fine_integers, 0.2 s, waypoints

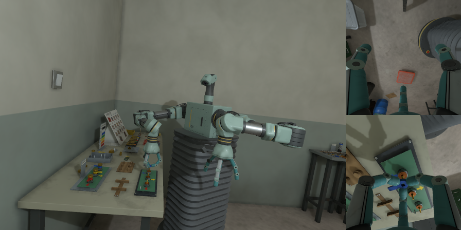R 442 30 57, 0 1 -100, -11 99 1, 16, tips 0 -17 132, 14 7 132, -14 8 132. L 301 423 150, 0 0 -100, 7 -100 0, 142, tips 0 82 147, 71 -41 147, -71 -41 147. Base. Camera 954 973 488, -55 -83 -11, -83 54 11
44230,3035,5720,-1751,31356,112,1618,0,-1654,13182,1350,749,13155,-1439,765,13200,30138,42263,15030,31359,1138,18,14210,0,8200,14657,7108,-4106,14653,-7108,-4105,14653,0,0,0

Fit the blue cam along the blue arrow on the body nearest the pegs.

44234,2943,4791,-1751,31357,106,221,0,-1237,12958,748,413,12767,-793,458,12767,30161,42212,15045,31369,1061,45,14210,0,8202,14656,7109,-4107,14652,-7108,-4105,14653,2,-5,-5
